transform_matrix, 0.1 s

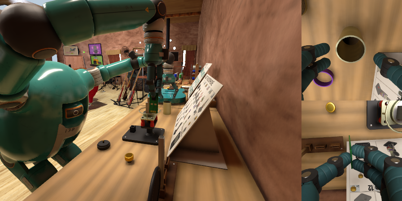R 558 -108 234, 0 0 -100, 4 100 0, 0, tips 0 -8 145, 12 6 146, -12 6 147. L 553 332 113, 0 -1 -100, 100 -8 0, 60, tips 0 39 145, 12 -38 146, -12 -38 146. Base. Camera 657 -566 328, -22 94 -26, 97 23 -1
right matrix: -0.999 0.042 0.000 0.558 0.042 0.999 -0.003 -0.108 0.000 -0.003 -1.000 0.234; gripper: 0.000; thumb: 0.000 -0.008 0.145; index: 0.012 0.006 0.146; middle: -0.012 0.006 0.147
left matrix: 0.075 0.997 0.002 0.553 0.997 -0.075 -0.007 0.332 -0.006 0.003 -1.000 0.113; gripper: 0.060; thumb: 0.000 0.039 0.145; index: 0.012 -0.038 0.146; middle: -0.012 -0.038 0.146
base: 0.000 0.000 0.000

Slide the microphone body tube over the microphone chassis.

right matrix: -0.920 -0.392 -0.016 0.544 -0.392 0.920 -0.003 -0.074 0.016 0.004 -1.000 0.253; thumb: 0.000 0.000 0.142; index: 0.012 0.000 0.144; middle: -0.012 0.000 0.144
left matrix: 0.075 0.997 0.002 0.553 0.997 -0.075 -0.007 0.333 -0.007 0.003 -1.000 0.113; gripper: 0.061; index: 0.012 -0.039 0.146; middle: -0.012 -0.039 0.146
